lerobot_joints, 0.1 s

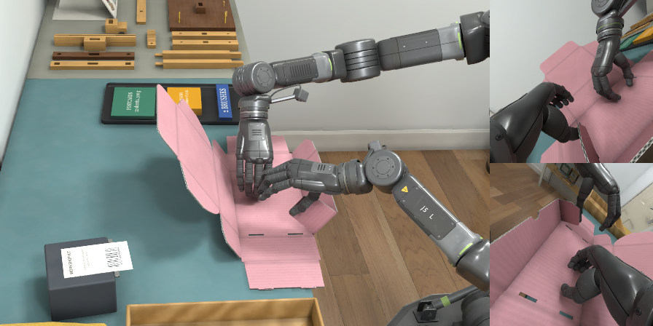R joints 78 16 -60 54 91 -76 -58, 614 -46 797, 0 1 -100, 4 100 1, 37, tips 16 23 123, 21 74 125, 4 76 125, -12 78 122, -27 80 109. L joints 56 39 -54 112 17 -53 47, 598 96 858, 48 -18 -86, -80 30 -52, 56, tips 15 -12 125, 21 -83 125, 4 -83 125, -12 -84 121, -28 -86 109. Torso joints 192. Base. Camera 868 1265 1722, -14 -82 -55, -99 13 5
{"right_j1.pos": 78.4, "right_j2.pos": 15.5, "right_j3.pos": -59.6, "right_j4.pos": 54.0, "right_j5.pos": 90.9, "right_j6.pos": -76.2, "right_j7.pos": -58.1, "right_grip.pos": 39, "right_thumb_x.pos": 16.0, "right_thumb_y.pos": 22.7, "right_thumb_z.pos": 123.4, "right_index_x.pos": 20.9, "right_index_y.pos": 73.9, "right_index_z.pos": 124.7, "right_middle_x.pos": 4.0, "right_middle_y.pos": 76.4, "right_middle_z.pos": 124.8, "right_ring_x.pos": -12.1, "right_ring_y.pos": 78.0, "right_ring_z.pos": 121.7, "right_little_x.pos": -27.2, "right_little_y.pos": 79.9, "right_little_z.pos": 109.0, "left_j1.pos": 56.0, "left_j2.pos": 38.9, "left_j3.pos": -53.5, "left_j4.pos": 111.9, "left_j5.pos": 17.0, "left_j6.pos": -53.1, "left_j7.pos": 46.7, "left_grip.pos": 59, "left_thumb_x.pos": 15.4, "left_thumb_y.pos": -11.6, "left_thumb_z.pos": 124.6, "left_index_x.pos": 20.9, "left_index_y.pos": -82.8, "left_index_z.pos": 125.1, "left_middle_x.pos": 4.0, "left_middle_y.pos": -83.3, "left_middle_z.pos": 125.2, "left_ring_x.pos": -12.4, "left_ring_y.pos": -83.7, "left_ring_z.pos": 121.5, "left_little_x.pos": -27.5, "left_little_y.pos": -85.6, "left_little_z.pos": 109.2, "t1.pos": 192.2, "forward.pos": 0.0, "left.pos": 0.0, "turn_left.pos": 0.0}

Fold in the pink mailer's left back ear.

{"right_j1.pos": 77.7, "right_j2.pos": 15.5, "right_j3.pos": -59.8, "right_j4.pos": 53.6, "right_j5.pos": 90.7, "right_j6.pos": -75.8, "right_j7.pos": -58.8, "right_grip.pos": 46, "right_thumb_x.pos": 15.1, "right_thumb_y.pos": 17.4, "right_thumb_z.pos": 124.4, "right_index_x.pos": 21.0, "right_index_y.pos": 76.0, "right_index_z.pos": 125.7, "right_middle_x.pos": 4.1, "right_middle_y.pos": 76.4, "right_middle_z.pos": 125.5, "right_ring_x.pos": -12.1, "right_ring_y.pos": 78.5, "right_ring_z.pos": 121.7, "right_little_x.pos": -27.3, "right_little_y.pos": 79.7, "right_little_z.pos": 109.0, "left_j1.pos": 60.3, "left_j2.pos": 40.1, "left_j3.pos": -53.4, "left_j4.pos": 105.3, "left_j5.pos": 24.8, "left_j6.pos": -56.4, "left_j7.pos": 44.4, "left_grip.pos": 59, "left_thumb_x.pos": 15.5, "left_thumb_y.pos": -10.9, "left_thumb_z.pos": 124.6, "left_index_x.pos": 20.8, "left_index_y.pos": -82.3, "left_index_z.pos": 125.3, "left_middle_x.pos": 4.0, "left_middle_y.pos": -83.0, "left_middle_z.pos": 125.5, "left_ring_x.pos": -12.4, "left_ring_y.pos": -83.1, "left_ring_z.pos": 121.5, "left_little_x.pos": -27.7, "left_little_y.pos": -85.7, "left_little_z.pos": 109.0, "t1.pos": 191.5, "forward.pos": 0.0, "left.pos": 0.0, "turn_left.pos": 0.0}
